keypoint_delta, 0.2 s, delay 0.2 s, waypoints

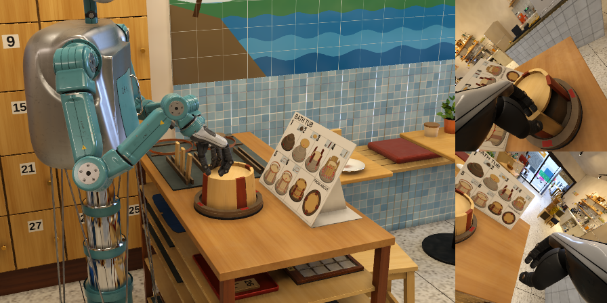R -44 601 1547, 0 100 1, 99 0 11, 19, tips 15 30 125, 21 64 126, 4 64 125. L -77 731 1940, -1 100 2, -81 -2 59, 20, tips 15 -30 125, 21 -64 125, 4 -65 125. Base. Camera 864, 0 33 94, 100 1 0

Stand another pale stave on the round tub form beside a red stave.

R500500500495499499504499500t500500500i500500500m500501501 L503460503496500503503501497t500500500i500499500m500500500 B500500500
